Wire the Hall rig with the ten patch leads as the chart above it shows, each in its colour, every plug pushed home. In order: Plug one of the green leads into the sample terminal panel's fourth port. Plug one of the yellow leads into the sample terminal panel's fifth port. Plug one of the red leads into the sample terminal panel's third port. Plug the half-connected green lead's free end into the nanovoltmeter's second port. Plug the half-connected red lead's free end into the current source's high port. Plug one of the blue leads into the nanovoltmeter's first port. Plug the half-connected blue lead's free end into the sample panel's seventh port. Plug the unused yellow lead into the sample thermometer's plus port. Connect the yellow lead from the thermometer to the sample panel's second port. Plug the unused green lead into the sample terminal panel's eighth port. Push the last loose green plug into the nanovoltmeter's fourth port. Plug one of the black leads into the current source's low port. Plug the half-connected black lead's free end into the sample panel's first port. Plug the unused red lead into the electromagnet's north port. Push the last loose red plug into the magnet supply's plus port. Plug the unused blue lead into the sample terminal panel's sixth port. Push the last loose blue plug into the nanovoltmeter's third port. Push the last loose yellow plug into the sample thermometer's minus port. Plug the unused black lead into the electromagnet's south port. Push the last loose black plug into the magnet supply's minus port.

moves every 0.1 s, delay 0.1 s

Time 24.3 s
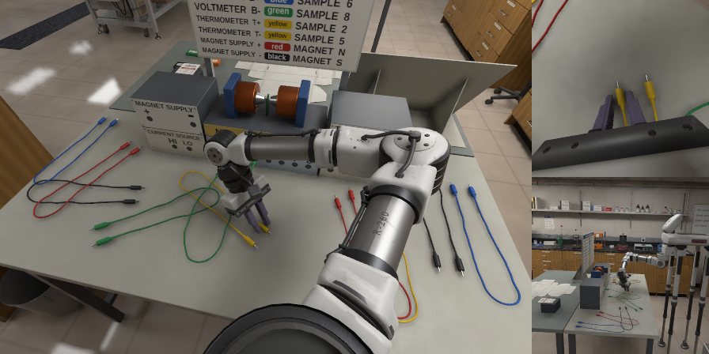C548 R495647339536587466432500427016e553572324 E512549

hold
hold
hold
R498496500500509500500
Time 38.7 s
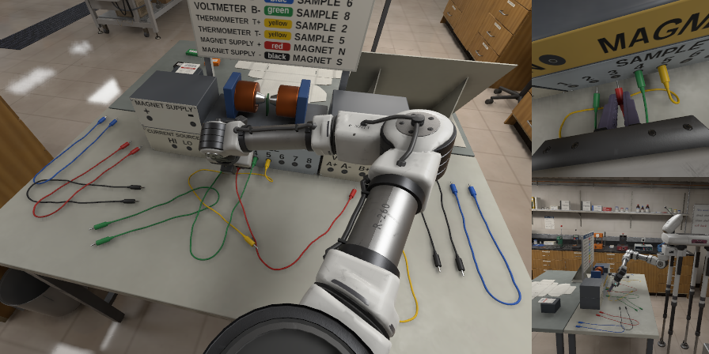C548 R478640388511586550598500479011e552565325 E512549

R502500509
R502500510
R503500513
R503500514e497499502
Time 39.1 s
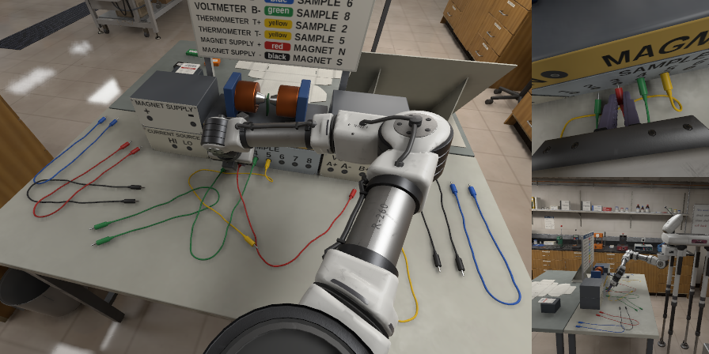C548 R479640391511586550598500479011e551566325 E512549

R503500513e496497502
Re498498501
R502500504
R501500500
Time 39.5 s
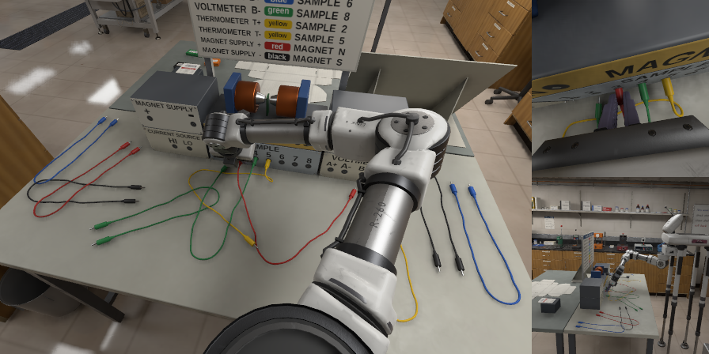C548 R479640393511587548598500479011e550565326 E512549

R500500499
R500500499501500499511
hold
hold
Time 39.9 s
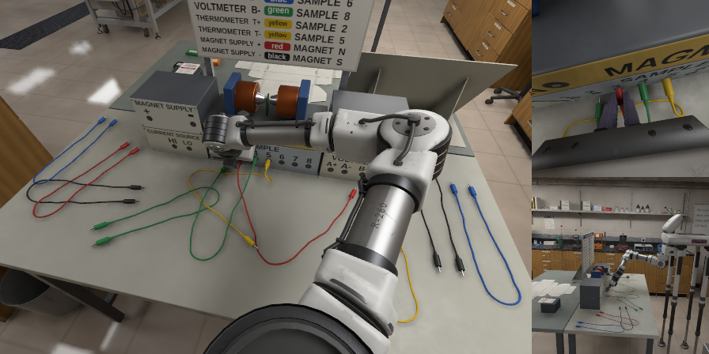C548 R479640393511586550598500479011e551565325 E512549

hold
hold
hold
hold
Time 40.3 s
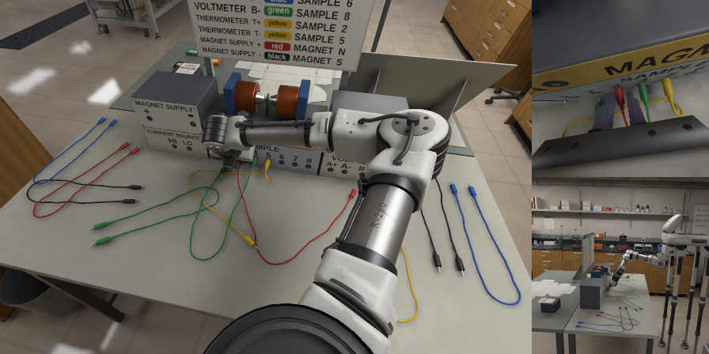C548 R479640393511586550598499479022e551565326 E512549

hold
R498491495
R494483490500501501500
R485482488500505501500
R477490491499509500500e477494513
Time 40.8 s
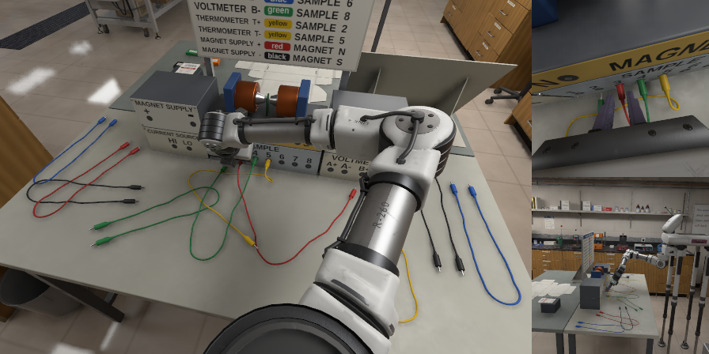C548 R478635390511586550598500478022e551564325 E512549

R472498496499511500500e469499518
R474503499499511500500e470504517
R479505500499509501500e476505513
R485504500500506500500
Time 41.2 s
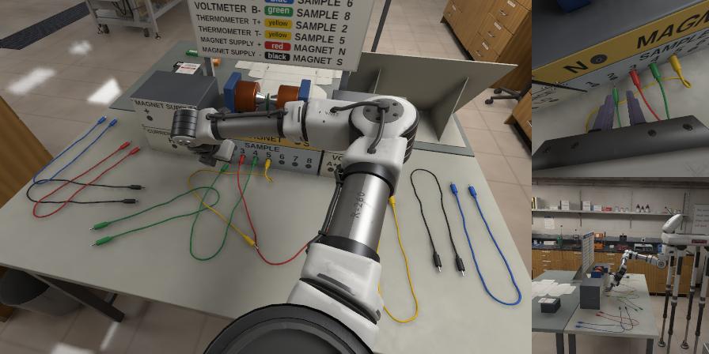C548 R467635388518587547593500464022e541563331 E512549

R493502500500504500500
hold
hold
hold
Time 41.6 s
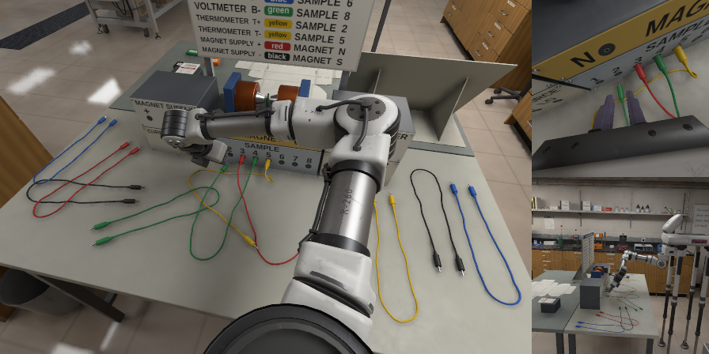C548 R465635388520587546592500460022e536564333 E512549

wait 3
R499511504
R500522507
R501527508
R502523507e498511502
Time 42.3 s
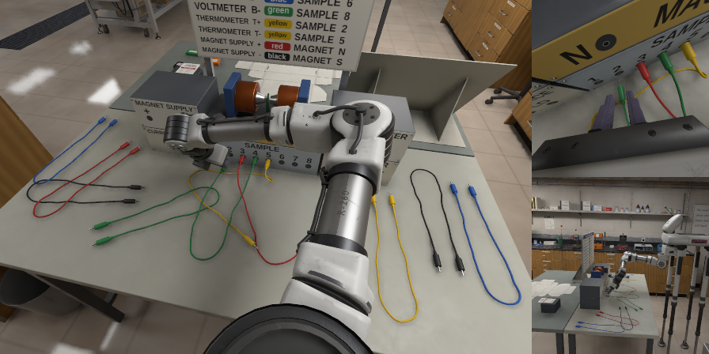C548 R464641390520587545592500460022e535567334 E512549

R501517504
R500511502
hold
R500502500
